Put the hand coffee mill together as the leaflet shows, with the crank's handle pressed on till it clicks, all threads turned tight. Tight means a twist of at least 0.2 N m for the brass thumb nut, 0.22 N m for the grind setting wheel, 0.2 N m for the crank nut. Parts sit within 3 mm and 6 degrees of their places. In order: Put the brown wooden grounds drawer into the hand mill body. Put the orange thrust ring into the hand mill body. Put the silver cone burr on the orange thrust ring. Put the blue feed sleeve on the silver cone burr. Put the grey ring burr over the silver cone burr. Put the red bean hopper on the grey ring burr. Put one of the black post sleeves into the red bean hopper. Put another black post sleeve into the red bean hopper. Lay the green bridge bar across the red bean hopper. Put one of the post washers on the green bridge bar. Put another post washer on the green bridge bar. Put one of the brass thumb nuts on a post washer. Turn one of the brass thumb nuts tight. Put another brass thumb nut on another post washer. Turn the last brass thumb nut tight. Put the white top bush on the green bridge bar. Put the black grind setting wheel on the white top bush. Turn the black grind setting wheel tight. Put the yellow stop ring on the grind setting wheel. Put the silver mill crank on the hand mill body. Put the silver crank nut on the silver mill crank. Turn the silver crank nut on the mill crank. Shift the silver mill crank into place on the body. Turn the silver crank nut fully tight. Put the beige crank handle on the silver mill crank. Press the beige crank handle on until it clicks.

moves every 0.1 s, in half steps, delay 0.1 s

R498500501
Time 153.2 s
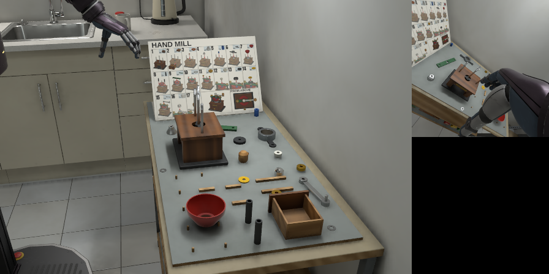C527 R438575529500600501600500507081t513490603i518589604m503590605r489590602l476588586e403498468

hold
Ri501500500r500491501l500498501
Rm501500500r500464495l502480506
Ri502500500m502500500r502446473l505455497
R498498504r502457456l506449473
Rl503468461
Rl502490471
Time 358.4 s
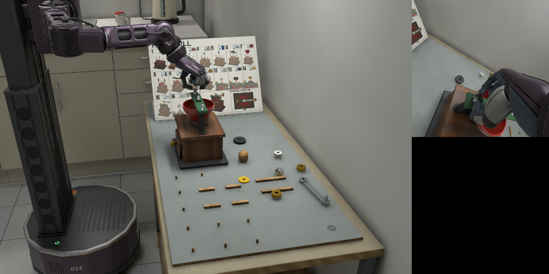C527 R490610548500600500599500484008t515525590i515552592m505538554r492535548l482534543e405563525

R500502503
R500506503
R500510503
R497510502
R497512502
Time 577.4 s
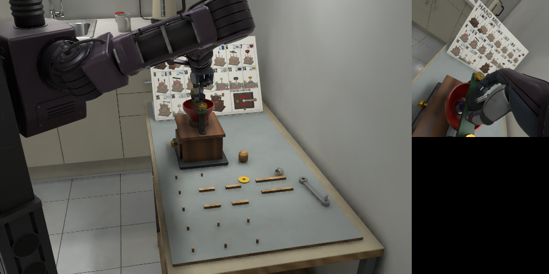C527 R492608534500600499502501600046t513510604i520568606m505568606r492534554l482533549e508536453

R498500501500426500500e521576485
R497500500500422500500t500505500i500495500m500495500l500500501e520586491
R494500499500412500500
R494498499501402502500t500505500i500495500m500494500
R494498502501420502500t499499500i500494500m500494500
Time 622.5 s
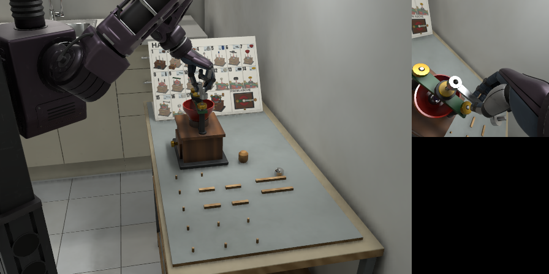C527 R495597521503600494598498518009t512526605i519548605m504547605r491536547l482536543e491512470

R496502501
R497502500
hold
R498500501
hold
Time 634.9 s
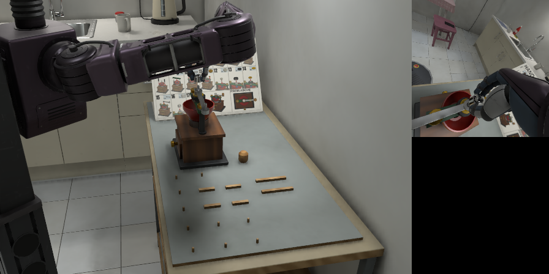C527 R493594533500600494421504561020t513522604i520554605m505556605r492536547l482535543e511547458

R499510498502500503500
R497510500502500503500
R497510500502500503500
R497508500
R497508500
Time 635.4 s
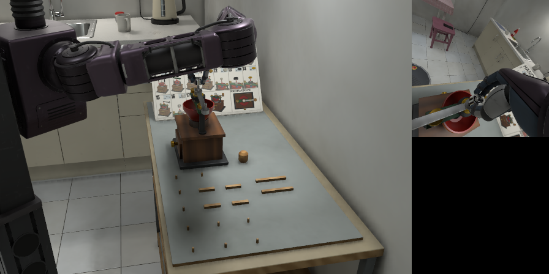C527 R493596533497600496421500561020t513522604i520554605m505556605r492536547l482535543e511549457

R497508500
R497508500
R497510500
R497512500
R497498500
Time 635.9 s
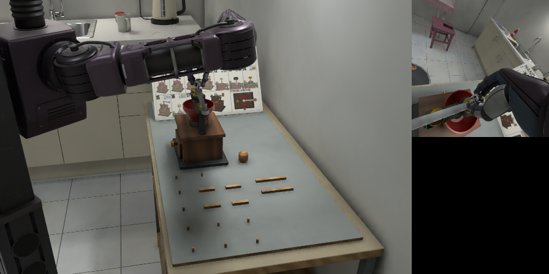C527 R493598533497600496421500561020t513522604i520554605m505555605r492536547l482535543e511551457

hold
hold
hold
hold
hold
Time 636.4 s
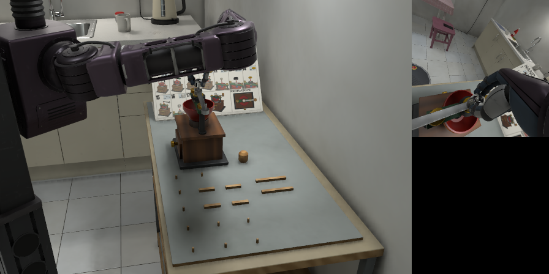C527 R493597533497600496421500561020t513522604i520554605m505555605r492536547l482535543e511551457

hold
R498500501
hold
hold
R496500501
hold
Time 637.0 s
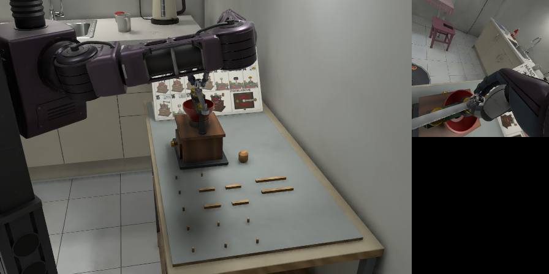C527 R493597533497600496421500561020t513522604i520554605m505555605r492536547l482535543e511551457

hold
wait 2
R497504500
R497508500
R497510500
R498512501
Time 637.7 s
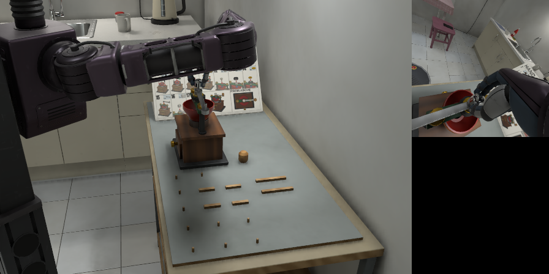C527 R493598533497600496421500561020t513522604i520554605m505555605r492536547l482535543e511551457

R498498501
hold
hold
hold
hold
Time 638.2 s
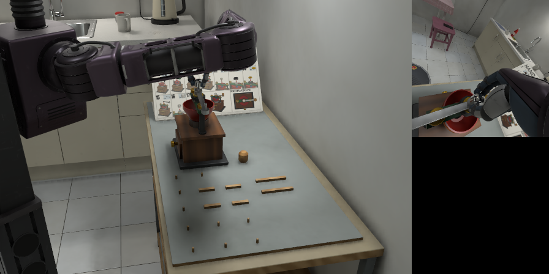C527 R493598533497600496421500561020t513522604i520554605m505555605r492536547l482535543e511551457

hold
hold
R496500501
hold
R494500499
R496500498
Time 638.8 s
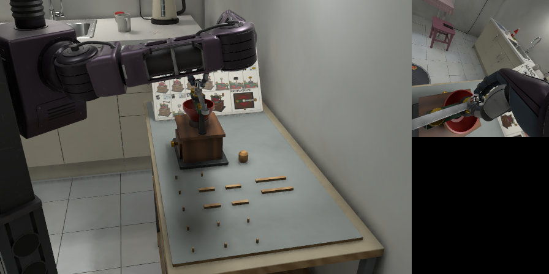C527 R493598533497600496421500561020t513522604i520554605m505555605r492536547l482535543e511551457

R499500498t500511497i499495498m499493497
R502500499
hold
R500502500
R500502503
